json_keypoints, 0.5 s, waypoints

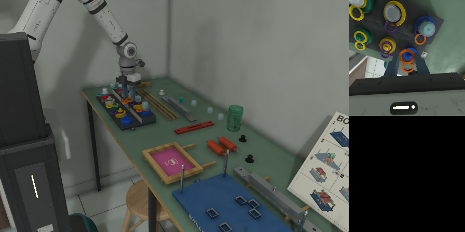R 130 -449 126, 0 0 -100, -90 -44 0, 35. Base. Camera -986 -26 631, 76 -46 -45, -50 -86 3
{"arm": {"points": [130.0, -448.9, 246.1, 154.4, -437.3, 125.9, 105.1, -461.6, 126.2]}, "base": [0.0, 0.0, 0.000]}

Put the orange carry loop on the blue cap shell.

{"arm": {"points": [108.3, -420.2, 199.1, 133.5, -420.8, 79.0, 82.4, -420.5, 79.2]}}
